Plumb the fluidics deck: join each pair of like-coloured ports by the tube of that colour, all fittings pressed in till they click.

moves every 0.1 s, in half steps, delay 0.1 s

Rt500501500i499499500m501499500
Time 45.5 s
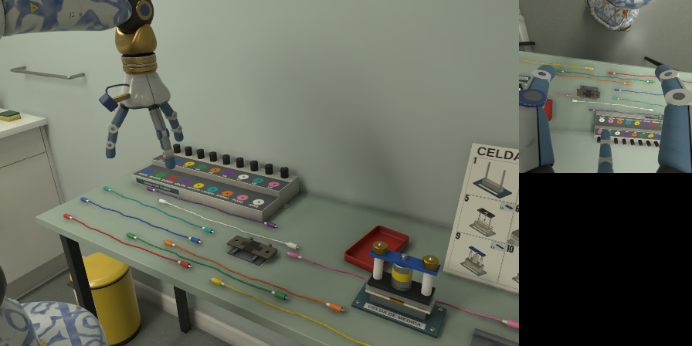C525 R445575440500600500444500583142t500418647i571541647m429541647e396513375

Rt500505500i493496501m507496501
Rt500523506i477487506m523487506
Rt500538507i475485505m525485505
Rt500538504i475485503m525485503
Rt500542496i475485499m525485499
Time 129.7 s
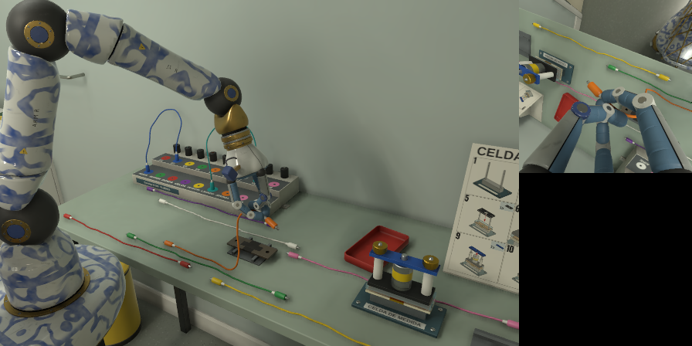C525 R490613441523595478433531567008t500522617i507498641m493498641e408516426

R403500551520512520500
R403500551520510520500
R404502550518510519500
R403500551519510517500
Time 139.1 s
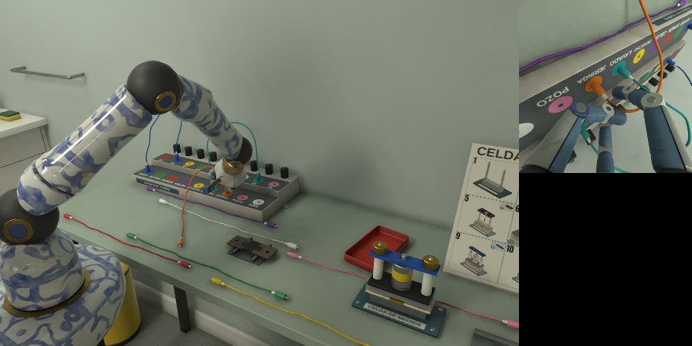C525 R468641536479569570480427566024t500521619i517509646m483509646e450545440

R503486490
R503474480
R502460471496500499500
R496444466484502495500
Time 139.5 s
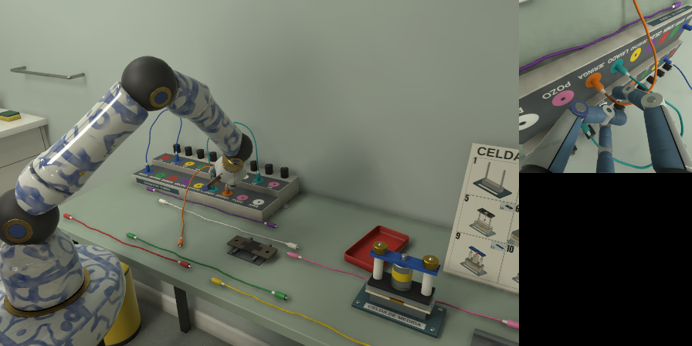C525 R469636532480570569480428567024t500521620i517509646m483509646e447540437

R486434466472504491500
R472436464459506488500
R460444460447508487500
R454458455441508485500
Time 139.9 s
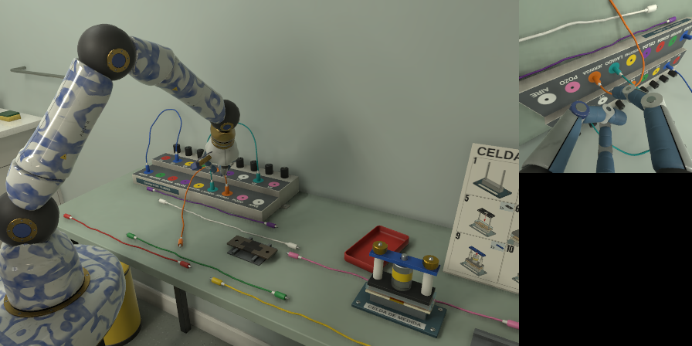C525 R464624523488587547478451585024t500522619i517509646m483509646e425526442

R451474449440510487500
R449490445440510487500
R447502447439510488500
R451518449439510488500
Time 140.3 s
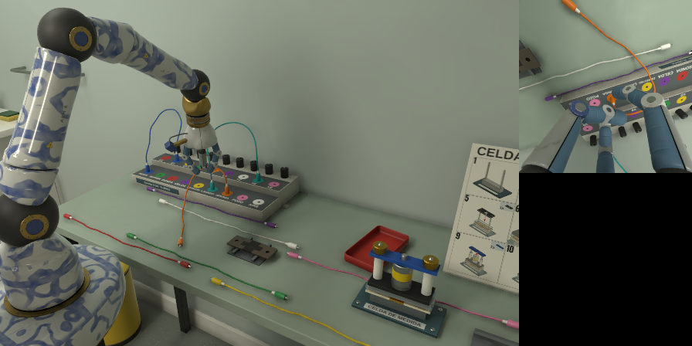C525 R453621510499600507482493598024t500521620i517509646m483509646e411522448

R457534454440508489500
R461550462439508491500
R466562469439510491500
R473574476438510492500
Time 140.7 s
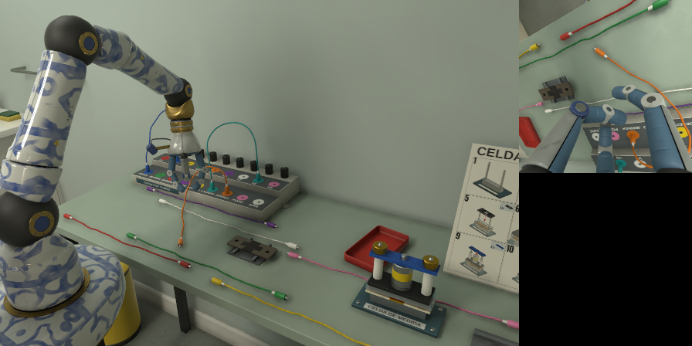C525 R445631500504593464490537592024t500522619i517509646m483510646e411529462

R478578483441508495500
R483574487451506495500
R487564487462504496500
R490544490478502499500
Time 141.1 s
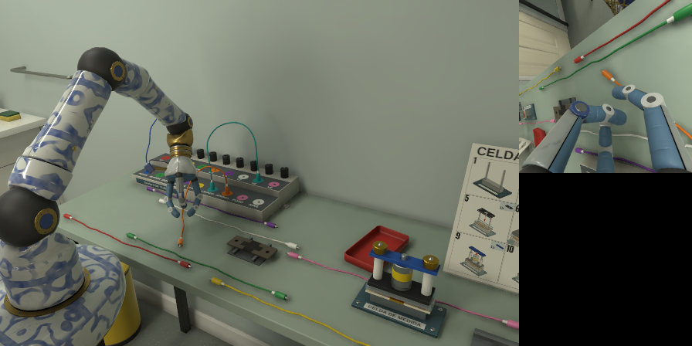C525 R441645496504573432495568573024t500521620i517509646m483510646e413547482

R495528494
hold
hold
R500500500
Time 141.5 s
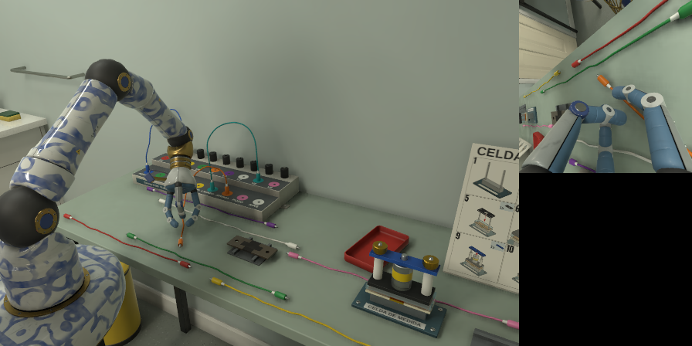C525 R440649495504571430496571571024t500522619i517509646m483510646e413550484

hold
hold
R500504493
R499512484500498500500
R501520476498494499500
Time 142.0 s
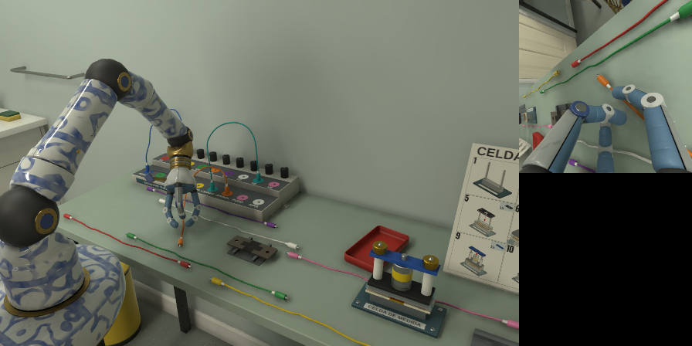C525 R440650494504571430495571571024t500522619i517509646m483510646e413550484

R501526473498492499500
R500526477
R500522487
R502516494
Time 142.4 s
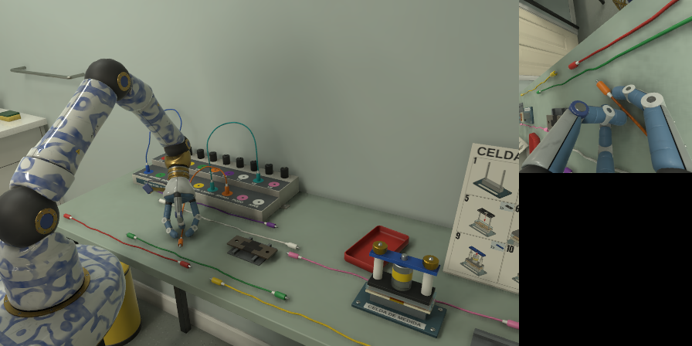C525 R440655489507570429493571570024t500521620i517509646m483509646e413550485

R501510498i500502501m500501501
Ri500506503m500505502
Ri500511504m499509504
Ri501515505m498513504
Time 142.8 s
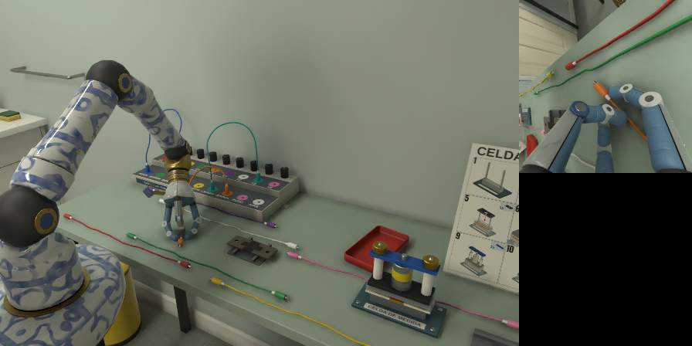C525 R440656489507570429493571570021t500522619i516505645m484506645e413550485

Ri502519504m498516504
Ri491507502m509505502
Ri477492486m523491486
hold
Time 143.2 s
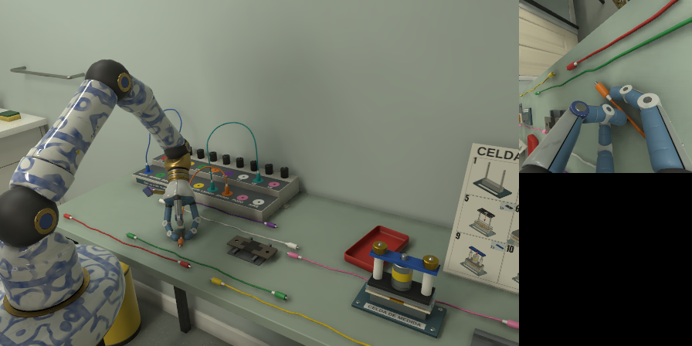C525 R440656489507570429493571570016t500521620i511506647m488506647e414551485

Ri487496491m513495491
Ri486499493m514499493
Ri485499492
Ri484498491m514498492
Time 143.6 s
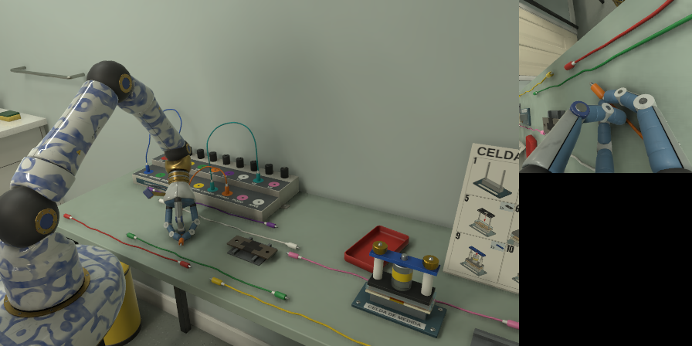C525 R440657489507570429493571570009t500521620i508502643m492503643e414551485

Rt500501499m515497491
hold
hold
Ri484493487m517492487
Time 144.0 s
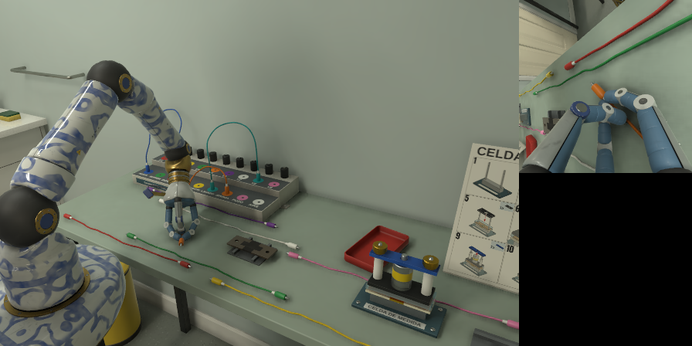C525 R440657489507570429493571570009t500521620i507502643m492503643e414551485

Ri483492487
Rt500500499
Rt500501497i484497490m517497490
Rt500502496
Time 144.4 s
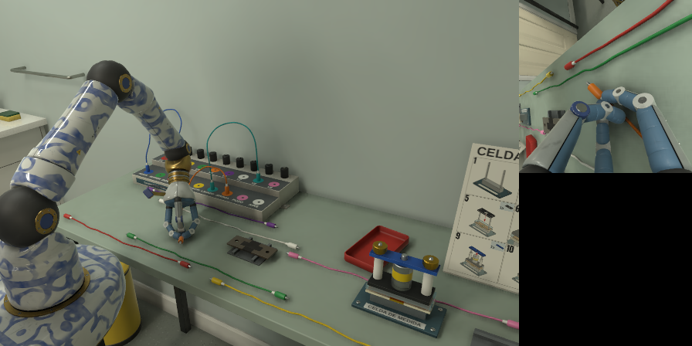C525 R440657489507571429493571570008t500520620i507498641m492499641e414551485

Rm516498490
hold
hold
hold
R500494500
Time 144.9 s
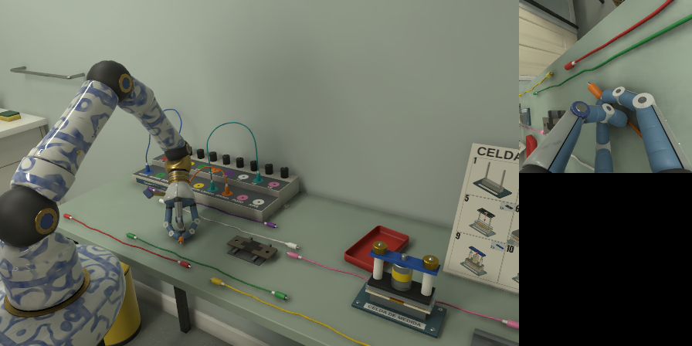C525 R440657489507570429493571570009t500522618i507498641m492499641e414551485

R500484503
R501464506504502501500
R503444510512506501500
R503422512522516501500
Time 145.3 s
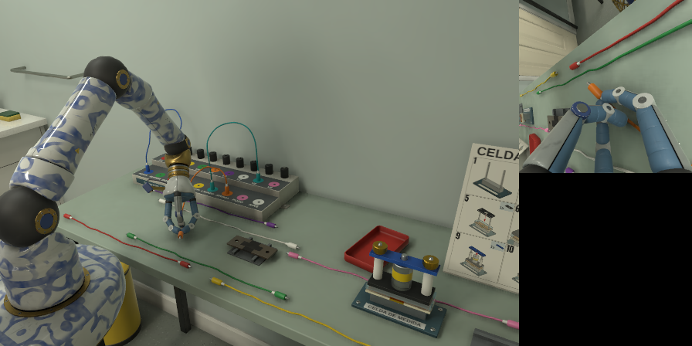C525 R441650490506573432494568573009t500522617i507498641m492498641e413545481

R505408514532524502500
R507400518541530499500
R508398526545532497500
R510404540546534495500
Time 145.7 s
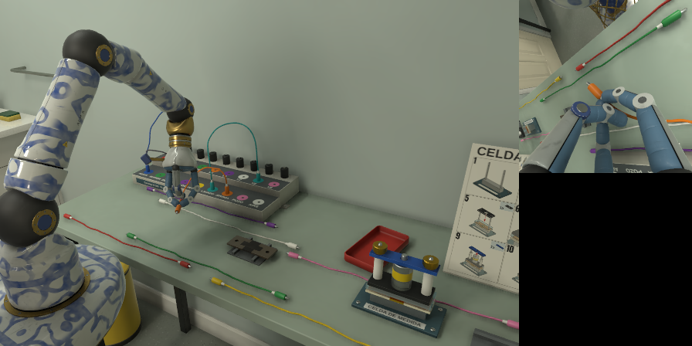C525 R442629495495590456512544589009t500522617i507498641m492498641e411529463

R511416554547534491500
R514434571547534488500
R514450584545534487500
R517472593543534483500
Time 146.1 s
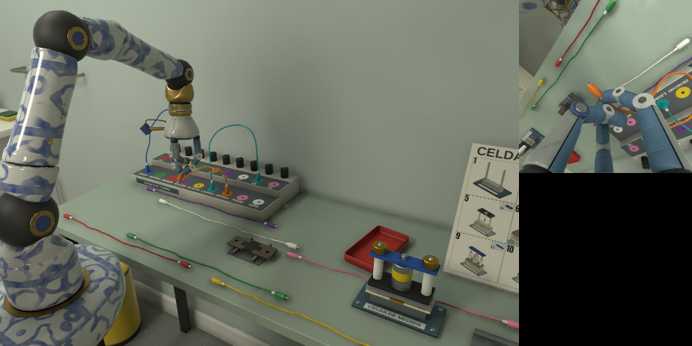C525 R444614511497599490538510592009t500522617i507498641m492498641e407522453

R517486599544534479500
R516496601544534476500
R516500601541534473500
R516504603539534469500
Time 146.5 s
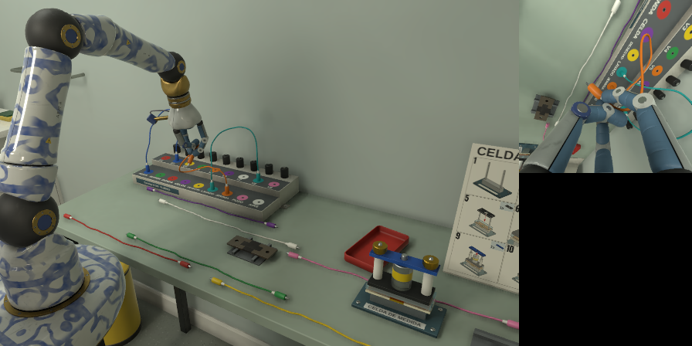C525 R449612533515597519559475577009t500522617i507498641m492498641e403522454

R515508605538534466500
R514512604537534465500
R511518604534534463500
R508530597530532460500
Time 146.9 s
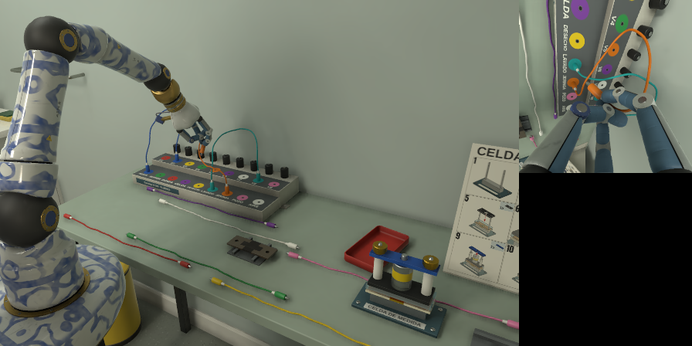C525 R454614556545582534566443550009t500522617i507498641m492498641e394528468

R504542586526528462500
R502544567520520467500
R500542546514514475500
R501532526
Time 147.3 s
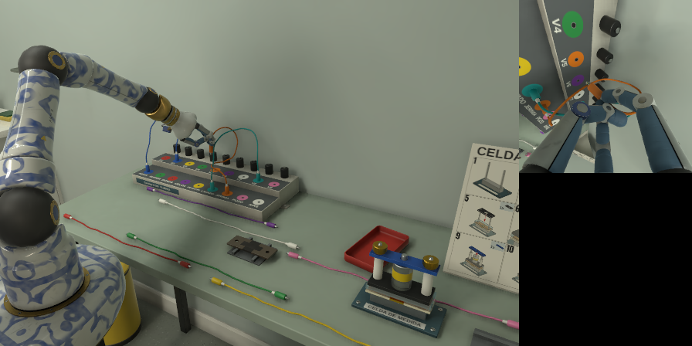C525 R456623570567565536558424529009t500522617i507498641m492498641e377545485

R500522513502502494500
R502512504
hold
hold
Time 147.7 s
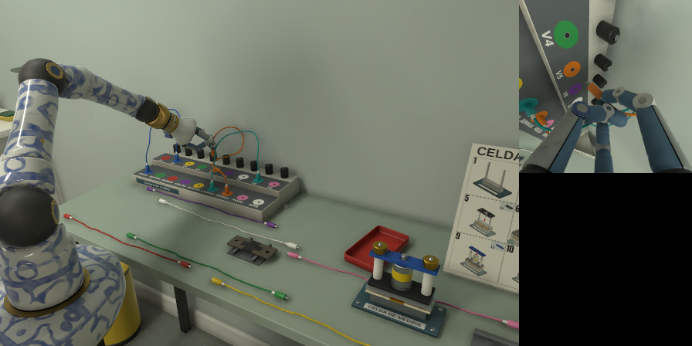C525 R456626572569563536556422528009t500522617i507498641m492498641e375548488

hold
hold
hold
hold
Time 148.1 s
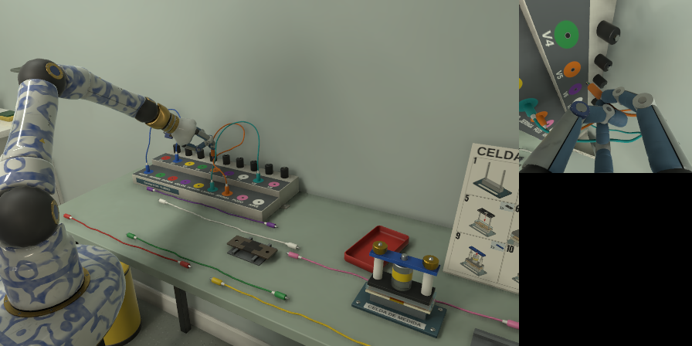C525 R456626572569563536556422528009t500522617i507498641m492498641e375549488

hold
R498510499
R500524497
R501536498
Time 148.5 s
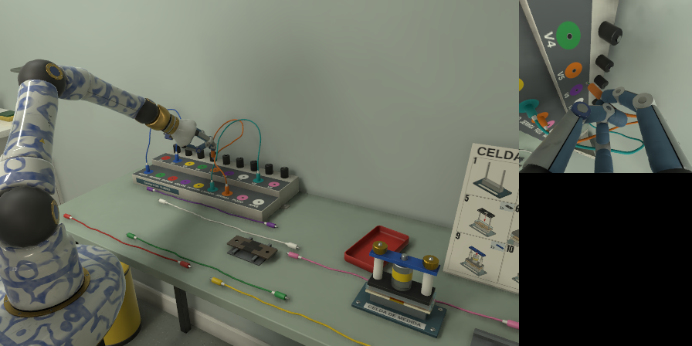C525 R456628572569563535556422528009t500522617i507498641m492498641e374550488

R503542500498500499500
R504536498
R504524498
R504514498
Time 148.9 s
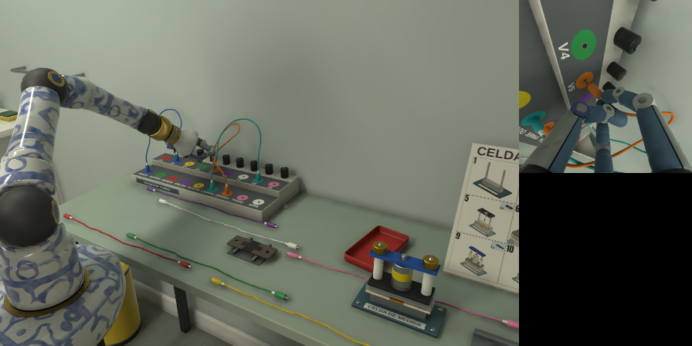C525 R457636571569563535556422529009t500522617i507498641m492498641e373555491

R504510498
hold
hold
hold
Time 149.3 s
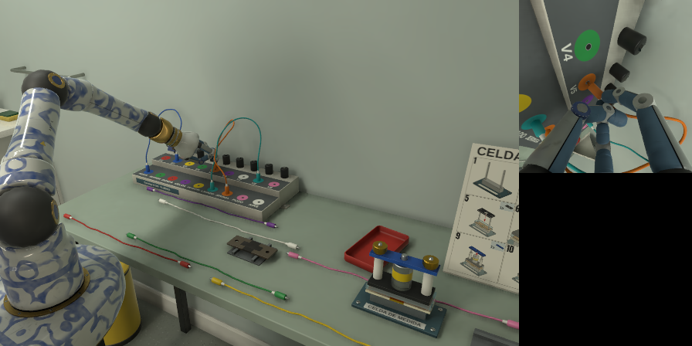C525 R457636571569563535556422529009t500522617i507499641m492499641e373555492

hold
hold
hold
hold
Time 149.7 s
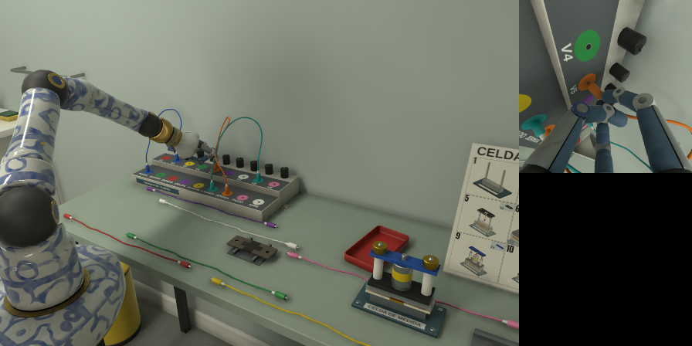C525 R457636571569563535556422529009t500522617i507499641m492499641e373555492

hold
R497510500
R493516500
R491520498
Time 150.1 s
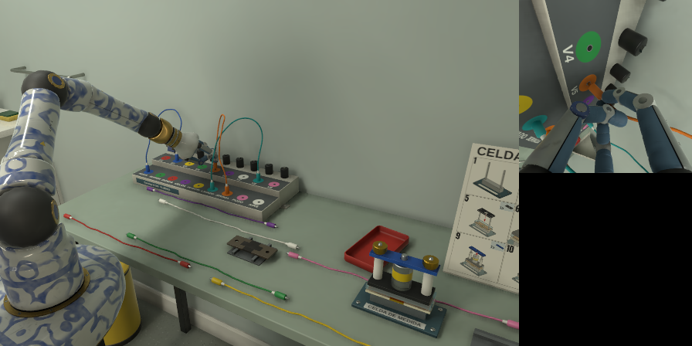C525 R457637571570563535556422529009t500522617i507500641m492501641e372556492

R494524498
hold
R500518500
R500516500
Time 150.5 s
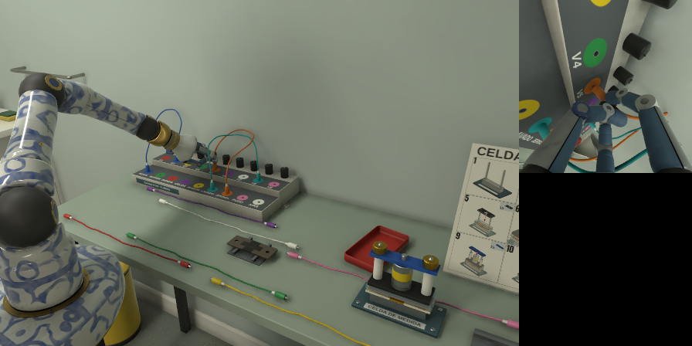C525 R456639571570562535555422528010t500522617i507504642m492505642e371557492

hold
hold
Rt500499501
hold
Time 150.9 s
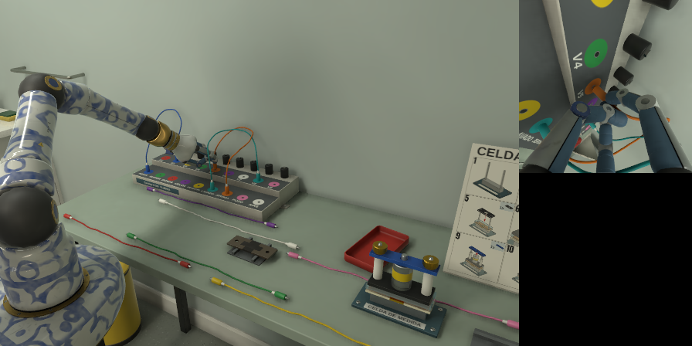C525 R456639571570562535555422528010t500522618i507504642m492505642e371557492

Rt500500502
hold
hold
R498520499
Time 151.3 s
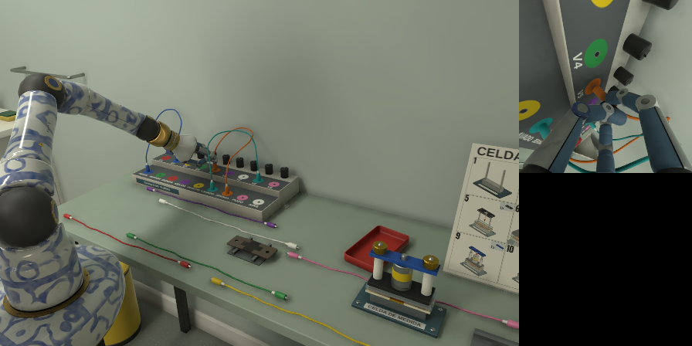C525 R456639571570562535555422528010t500522620i507504642m492505642e371557492

R496526499
R494530498
R495534496
R497526498499500502500
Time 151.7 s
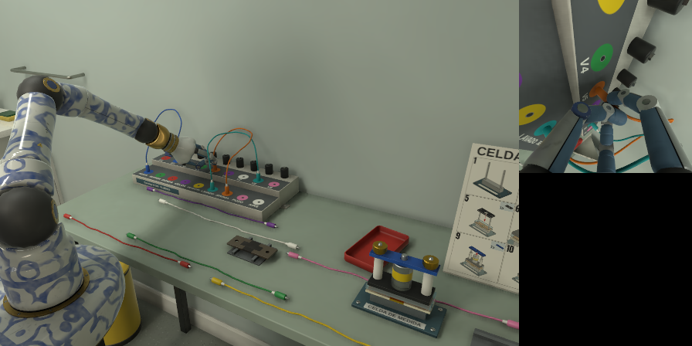C525 R455641570570562536555421528014t500522619i508508643m492509643e369559493

hold
hold
hold
hold
R503510502
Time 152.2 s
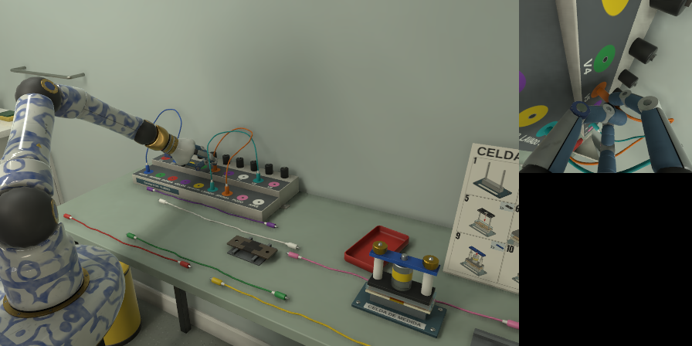C525 R454641570570561536555421528015t500522619i508510643m492510643e368559493

R508500503
R508492503
R505488504
R503492502
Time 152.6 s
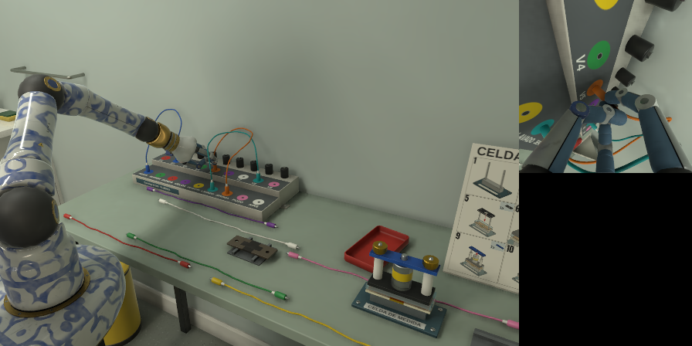C525 R456639571570562535556422528008t500522620i507501641m492501642e370557492

hold
Ri485498491m516498490
hold
Ri505503501m496503501
Ri512507500m488507500
Rt500500498i510506499m490506499
